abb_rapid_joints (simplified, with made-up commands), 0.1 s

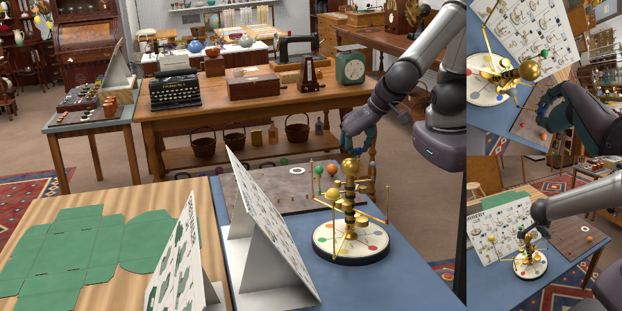R joints -85 22 -46 107 -26 52 48, 413 212 243, -14 -43 -89, 99 -1 -14, 16, tips 15 30 125, 24 61 125, 6 62 126, -10 42 57, -21 41 52. Torso joints 668. Base. Camera 773 1422 736, -1 -93 -36, -99 5 -9
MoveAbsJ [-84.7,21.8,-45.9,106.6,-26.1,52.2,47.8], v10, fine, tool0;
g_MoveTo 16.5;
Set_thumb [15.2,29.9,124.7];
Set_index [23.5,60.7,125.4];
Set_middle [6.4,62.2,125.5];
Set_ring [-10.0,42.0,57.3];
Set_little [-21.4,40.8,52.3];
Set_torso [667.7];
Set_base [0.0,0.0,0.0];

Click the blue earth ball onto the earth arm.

MoveAbsJ [-84.7,21.8,-45.9,106.7,-26.1,52.1,48.0], v10, fine, tool0;
g_MoveTo 1.8;
Set_thumb [15.8,37.7,123.0];
Set_index [23.3,57.8,124.7];
Set_middle [6.3,59.1,124.0];
Set_ring [-10.3,41.4,57.8];
Set_little [-21.0,40.8,52.3];
Set_base [0.0,-0.1,0.0];
